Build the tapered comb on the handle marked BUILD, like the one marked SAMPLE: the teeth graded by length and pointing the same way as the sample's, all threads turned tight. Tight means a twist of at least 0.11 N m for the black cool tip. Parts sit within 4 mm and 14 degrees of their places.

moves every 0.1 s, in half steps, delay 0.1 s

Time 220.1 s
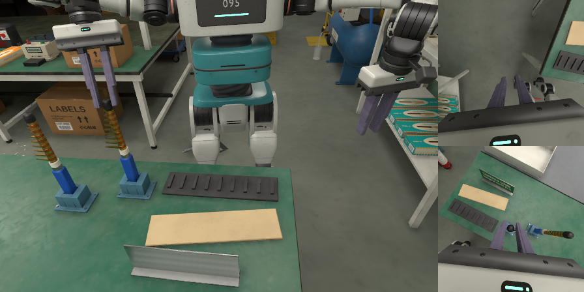C538 R429575389508592461402500480030e372524470 L585605395497599510402500478026e627540452

hold
R500496500500494500500
R500490500502488501500
R502490501504480501500
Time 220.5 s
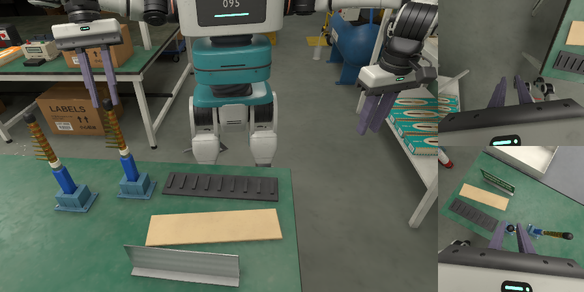C538 R429574390510592462403500475030e372524470 L585605395497599510402500478026e627540452

R503494500506470502500
R503498500508464503500
R503496500508464503500
R502496501506464505500
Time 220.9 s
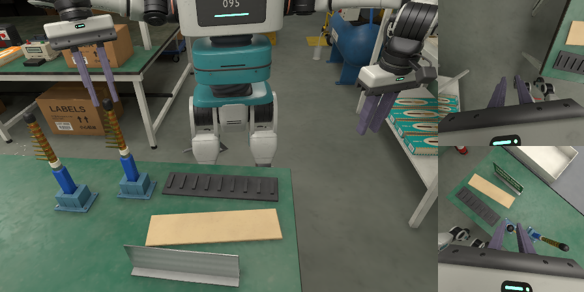C538 R429573389516594470412500452030e373524468 L585605395497599510402500478026e627540452

R502496501506464505500
R502496501506464505500
R502498501506464505500
R502498501505464506500e512486484
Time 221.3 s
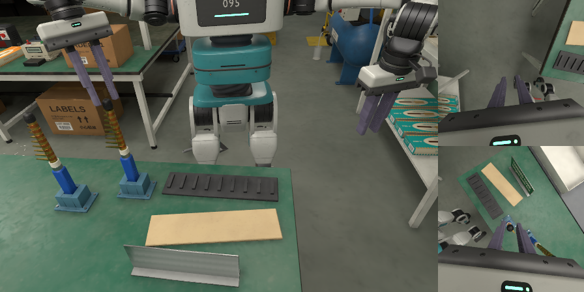C538 R429572390520596480429500430030e375523464 L585605395497599510402500478026e627540452

R502496501505462506500
R502494501504464505500
R500498500502464507500
R499498502504464508500
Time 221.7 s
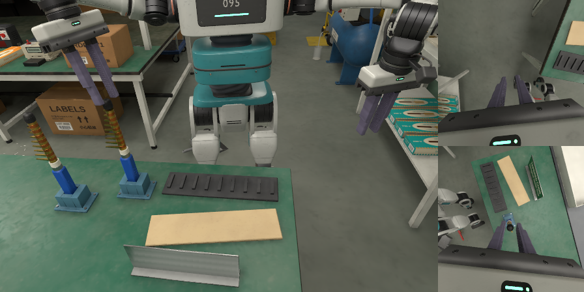C538 R430571390520597489452500413030e378521460 L585605395497599510402500478026e627540452

R500496503504464508500
R502496501502464507500
R500496503502464507500
R499498502501464508500
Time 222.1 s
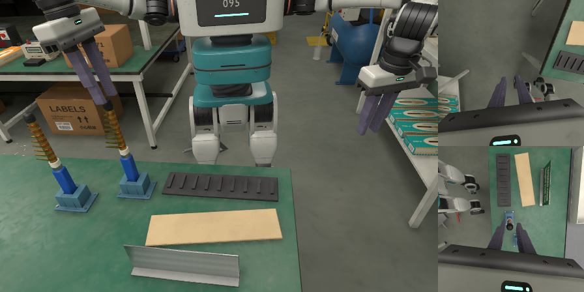C538 R430570391516599496478500403030e381519456 L585605395497599510402500478026e627540452

R499498502501464508500
R499496502501464508500e514488488
R499496502499464509500
R499496502499464509500
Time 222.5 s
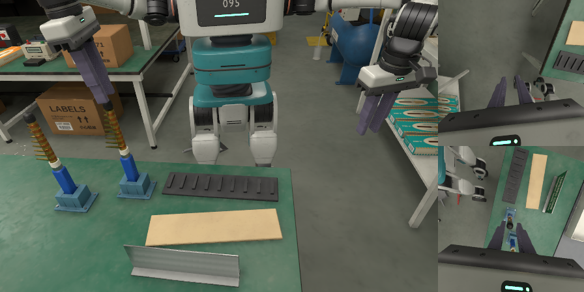C538 R429570391510599500506500400030e384517453 L585605395497599510402500478026e627541452

R498498503500464507500
R496498502500464507500
R496498502499464509500
R499496502497466508500
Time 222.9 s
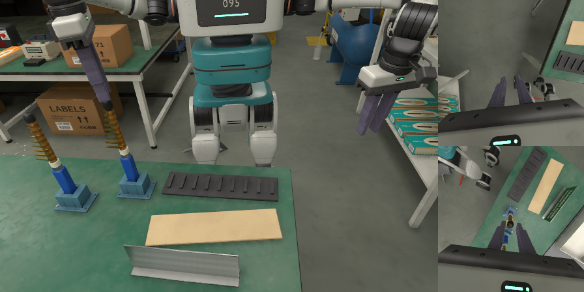C538 R429569391504600501533500406030e385517451 L585605395497599510402500478026e627540452

R499496502498470506500
R496498499499478504500
R496498499498488503500
hold
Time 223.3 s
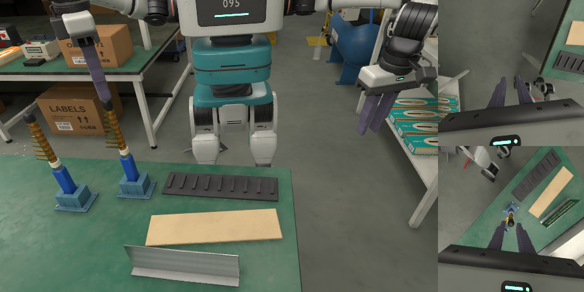C538 R428568391500600500549500413030e386517451 L585605395497599510402500478026e627540452

R500498500
R501500498500500500500
hold
R500502500
